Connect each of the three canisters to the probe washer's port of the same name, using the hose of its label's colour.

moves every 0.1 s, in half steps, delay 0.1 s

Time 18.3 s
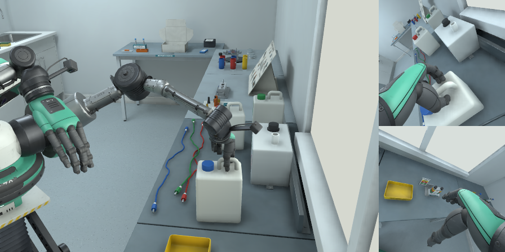C525 R434595420500600500577500437096t515488623i521606624m504606625r487607622l472604602e356574380 L527642488501600500479500402046t518482623i523421625m507422624r490459561l478460557e455583517

L497514503t498502501i500502500m500501501r500500504l501501503
L499510504t497497501i501505501r500499503
L500502503t496497501i501506501
L499492502t497496501i500505501m501504501
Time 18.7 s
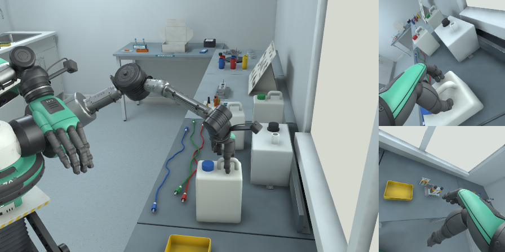C525 R434595420500600500577500437096t515488623i521606624m504606625r487607622l472604602e356574380 L527642488501600500479500402051t517486624i524420625m506420625r490460566l479461560e455583517

L497474500t499496500i500505500m500505500
L496460502t500494499m500503499l500500499
L497456503t501480495i499510498m500510497r500500497l500500498
L499462502t500498500i500502500m500502500r499500500l500500499
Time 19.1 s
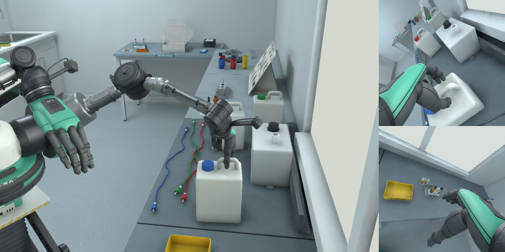C525 R434595420500600500577500437096t515488623i521606624m504606625r487607622l472604602e356574380 L526635488500600500479500402035t516476623i523427625m506426624r490460565l479461559e454581516

L500478500t499505501i500498500m500499501r500500501l500500501
hold
hold
hold
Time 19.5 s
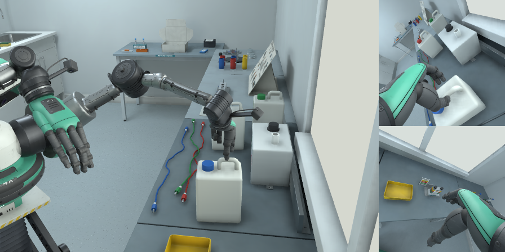C525 R434595420499600500577500437096t515488623i521606624m504606625r487607622l472604602e356574380 L526632488500600500479500402041t515481624i524425625m506426625r490460566l478461560e453580516

hold
Lt500503501i499495502m500504498
Lt500513502i497485502m499517488
Lt500523500i495477500m499529468
Lt501526498i494476497m500524459
